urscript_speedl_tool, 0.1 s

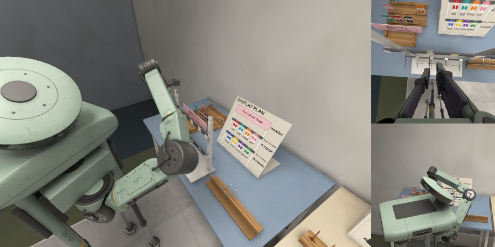R -78 434 682, 29 94 20, 55 1 -84, 14. Base. Camera 747, -4 60 80, 100 7 0

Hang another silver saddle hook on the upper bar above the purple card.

speedl(in_tool([-0.076, 0.189, 0.066, 0.14, -0.11, -1.05]), a=5)
rq_move(225)
set_base([0.000, 0.000, 0.00])
